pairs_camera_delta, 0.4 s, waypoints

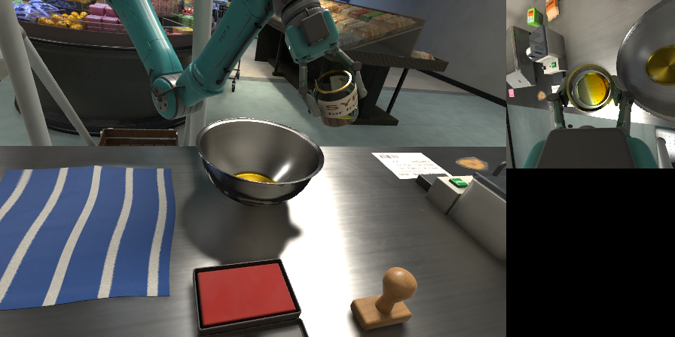R 136 -109 466, 40 91 7, -91 40 10, 63. Camera 1213, 14 -83 -54

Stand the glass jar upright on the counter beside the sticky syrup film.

position x=+77 y=+5 z=+47 rotation rx=-11.1 ry=-16.6 rz=+6.5 grip=-9
